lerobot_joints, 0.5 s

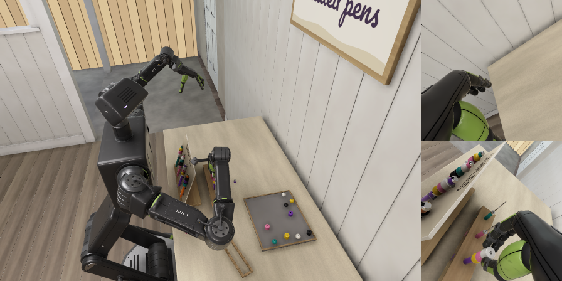R joints 72 36 -68 119 -91 70 170, 357 -12 146, 0 0 -100, 2 100 0, 12, tips 14 33 124, 23 59 125, 6 60 126, -10 43 55, -22 42 51. L joints 89 93 -44 116 -88 98 -151, 339 432 347, 0 0 -100, -99 -10 0, 96, tips 15 12 123, 21 -106 124, 4 -106 125, -13 -107 122, -28 -104 102. Torso joints 417. Base. Camera 205 -893 1035, 13 78 -62, 98 -20 -5
{"right_j1.pos": 72.0, "right_j2.pos": 36.0, "right_j3.pos": -67.7, "right_j4.pos": 119.1, "right_j5.pos": -91.3, "right_j6.pos": 70.4, "right_j7.pos": 169.9, "right_grip.pos": 12, "right_thumb_x.pos": 13.7, "right_thumb_y.pos": 32.7, "right_thumb_z.pos": 124.3, "right_index_x.pos": 23.3, "right_index_y.pos": 58.6, "right_index_z.pos": 125.2, "right_middle_x.pos": 5.9, "right_middle_y.pos": 60.5, "right_middle_z.pos": 125.6, "right_ring_x.pos": -9.7, "right_ring_y.pos": 43.4, "right_ring_z.pos": 55.5, "right_little_x.pos": -22.2, "right_little_y.pos": 42.1, "right_little_z.pos": 50.6, "left_j1.pos": 89.5, "left_j2.pos": 93.2, "left_j3.pos": -43.8, "left_j4.pos": 116.5, "left_j5.pos": -87.6, "left_j6.pos": 98.4, "left_j7.pos": -151.4, "left_grip.pos": 100, "left_thumb_x.pos": 15.0, "left_thumb_y.pos": 12.0, "left_thumb_z.pos": 123.1, "left_index_x.pos": 21.1, "left_index_y.pos": -105.7, "left_index_z.pos": 124.2, "left_middle_x.pos": 4.0, "left_middle_y.pos": -106.2, "left_middle_z.pos": 125.3, "left_ring_x.pos": -12.5, "left_ring_y.pos": -106.9, "left_ring_z.pos": 121.5, "left_little_x.pos": -28.1, "left_little_y.pos": -104.4, "left_little_z.pos": 102.2, "t1.pos": 416.6, "forward.pos": 0.0, "left.pos": 0.0, "turn_left.pos": 0.0}

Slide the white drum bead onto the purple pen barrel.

{"right_j1.pos": 71.1, "right_j2.pos": 36.3, "right_j3.pos": -68.2, "right_j4.pos": 119.4, "right_j5.pos": -92.3, "right_j6.pos": 69.7, "right_j7.pos": 169.6, "right_grip.pos": 0, "right_thumb_x.pos": 14.6, "right_thumb_y.pos": 40.9, "right_thumb_z.pos": 122.2, "right_index_x.pos": 22.8, "right_index_y.pos": 55.9, "right_index_z.pos": 124.2, "right_middle_x.pos": 5.8, "right_middle_y.pos": 55.1, "right_middle_z.pos": 123.1, "right_ring_x.pos": -9.8, "right_ring_y.pos": 43.6, "right_ring_z.pos": 55.4, "right_little_x.pos": -21.6, "right_little_y.pos": 41.3, "right_little_z.pos": 51.4, "left_j1.pos": 89.5, "left_j2.pos": 93.2, "left_j3.pos": -43.8, "left_j4.pos": 116.5, "left_j5.pos": -87.6, "left_j6.pos": 98.4, "left_j7.pos": -151.4, "left_grip.pos": 100, "left_thumb_x.pos": 15.0, "left_thumb_y.pos": 11.9, "left_thumb_z.pos": 123.1, "left_index_x.pos": 21.1, "left_index_y.pos": -105.6, "left_index_z.pos": 124.2, "left_middle_x.pos": 3.9, "left_middle_y.pos": -106.2, "left_middle_z.pos": 125.3, "left_ring_x.pos": -12.6, "left_ring_y.pos": -106.9, "left_ring_z.pos": 121.5, "left_little_x.pos": -28.2, "left_little_y.pos": -104.4, "left_little_z.pos": 102.2, "t1.pos": 416.6, "forward.pos": 0.0, "left.pos": 0.0, "turn_left.pos": 0.0}
